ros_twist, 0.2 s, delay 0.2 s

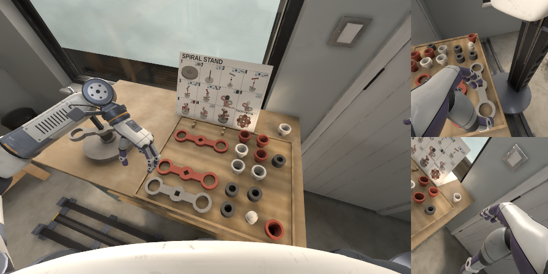R 304 -450 349, 0 0 -100, 100 0 0, 96, tips 15 -12 123, 21 106 124, 4 106 125, -13 107 122, -28 104 102. L 352 206 164, -46 13 -88, 19 98 5, 68, tips 15 -5 124, 24 -88 126, 6 -88 125, -10 -40 66, -21 -39 60. Base. Head 0 52. Camera 125 0 594, 62 0 -79, 0 -100 0

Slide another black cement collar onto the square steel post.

right_twist: {linear: {x: 0.000, y: 0.000, z: 0.000}, angular: {x: 0.00, y: 0.00, z: 0.00}}
right_gripper: {position: 0.096}
right_thumb: {thumb_x: 0.000, thumb_y: 0.000, thumb_z: 0.000}
right_index: {index_x: 0.000, index_y: 0.000, index_z: 0.000}
right_middle: {middle_x: 0.000, middle_y: 0.000, middle_z: 0.000}
right_ring: {ring_x: 0.000, ring_y: 0.000, ring_z: 0.000}
right_little: {little_x: 0.000, little_y: 0.000, little_z: 0.000}
left_twist: {linear: {x: -0.061, y: -0.228, z: -0.046}, angular: {x: -0.02, y: 0.04, z: -0.71}}
left_gripper: {position: 0.068}
left_thumb: {thumb_x: 0.000, thumb_y: 0.000, thumb_z: 0.000}
left_index: {index_x: 0.000, index_y: 0.000, index_z: 0.000}
left_middle: {middle_x: 0.000, middle_y: 0.000, middle_z: 0.000}
left_ring: {ring_x: 0.000, ring_y: 0.000, ring_z: 0.000}
left_little: {little_x: 0.000, little_y: 0.000, little_z: 0.000}
cmd_vel: {linear: {x: 0.000, y: 0.000}, angular: {z: 0.00}}
head: {pan: 0.00, tilt: 0.00}
